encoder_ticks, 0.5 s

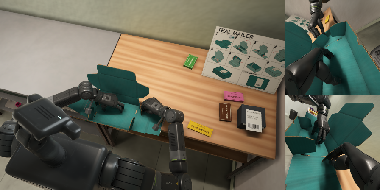R joints 10 35 -13 102 84 -61 -48, 422 -156 816, 9 41 -91, 48 78 40, 0, tips 16 44 124, 23 53 125, 6 51 125, -10 41 61, -21 40 54. L joints 37 29 -55 106 58 -66 -20, 385 18 796, 1 -1 -100, -24 97 -1, 79, tips 15 3 124, 24 -92 125, 6 -91 125, -10 -41 65, -22 -39 59. Torso joints 296. Base. Camera -88 -335 1969, 45 16 -88, 28 -96 -4
2167,2442,1898,3212,3006,1358,1501,0,16,44,124,23,53,125,6,51,125,-10,41,61,-21,40,54,2474,2383,1421,3260,2706,1300,1819,79,15,3,124,24,-92,125,6,-91,125,-10,-41,65,-22,-39,59,296,0,0,2048

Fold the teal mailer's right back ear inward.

2114,2379,1853,3326,2786,1459,1652,0,15,47,123,23,52,125,6,48,125,-10,41,61,-20,40,55,2463,2385,1417,3247,2706,1311,1807,77,15,-1,125,24,-93,125,6,-93,126,-10,-41,64,-21,-39,59,295,0,0,2048
